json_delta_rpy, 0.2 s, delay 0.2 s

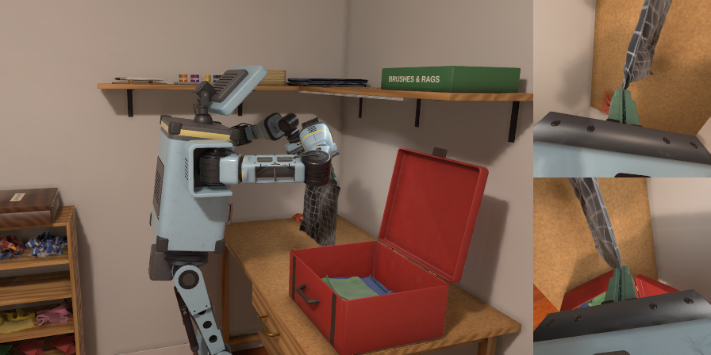R 508 -101 398, 42 -2 -91, 91 -4 42, 2. L 516 184 393, 42 -2 -91, -91 3 -42, 2. Base. Camera -301 -1733 767, 31 93 -21, 95 -31 2

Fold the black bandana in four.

{"right": {"position": {"x": 0.6, "y": 5.7, "z": -0.2}, "rotation": {"roll": 0.0, "pitch": 0.1, "yaw": 0.5}, "grip": 0.00}, "left": {"position": {"x": -1.9, "y": 5.8, "z": 0.0}, "rotation": {"roll": 0.0, "pitch": 0.0, "yaw": 0.4}, "grip": 0.04}, "base": {"forward": 0.5, "left": -0.9, "turn_left": -0.6}}
